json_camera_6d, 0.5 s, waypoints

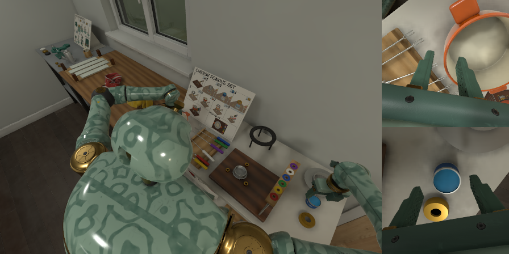R 532 291 724, 3 66 75, 99 9 -12, 70. L -88 -17 970, 4 67 74, -3 -74 67, 34. Base. Camera 824, -4 -66 -75
{"right": {"position": [0.532, 0.291, 0.724], "rotation": [0.142, -0.750, 0.646, 0.989, 0.085, -0.118], "gripper": 0.070}, "left": {"position": [-0.088, -0.017, 0.970], "rotation": [-0.999, 0.050, 0.004, -0.035, -0.737, 0.675], "gripper": 0.034}, "base": [0.000, 0.000, 0.000]}

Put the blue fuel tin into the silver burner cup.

{"right": {"position": [0.534, 0.317, 0.746], "rotation": [0.142, -0.751, 0.645, 0.989, 0.085, -0.119], "gripper": 0.070}, "left": {"position": [-0.088, -0.017, 0.970], "rotation": [-0.999, 0.050, 0.004, -0.035, -0.737, 0.675], "gripper": 0.034}, "base": [0.000, 0.000, 0.000]}
